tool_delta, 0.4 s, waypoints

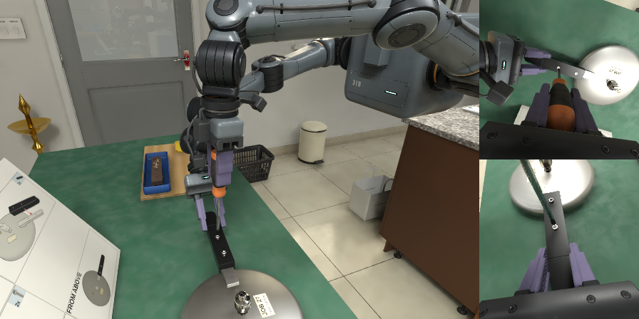R -63 444 539, 21 71 -67, -95 0 -31, 33. L -40 285 497, -5 100 -2, 44 0 -90, 30. Base. Camera 499, 0 45 89, 100 0 0

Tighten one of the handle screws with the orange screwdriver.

R500500500500500500468 L500499508501500449471 B500500500
